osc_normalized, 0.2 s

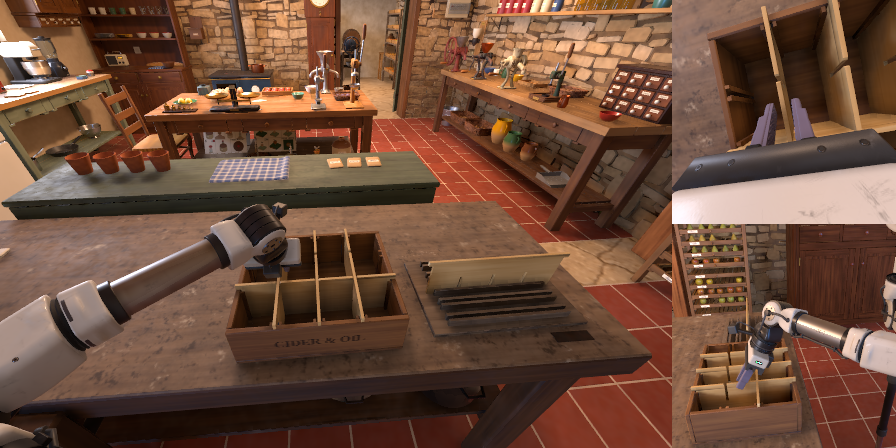R 740 57 947, 50 -2 -87, -4 -100 0, 22. Base. Camera 257 -12 1412, 80 -11 -59, -13 -99 0

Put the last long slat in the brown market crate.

[-0.003, -0.119, 0.209, 0.001, 0.013, -0.102, 0.59, 0.000, 0.000, 0.000]
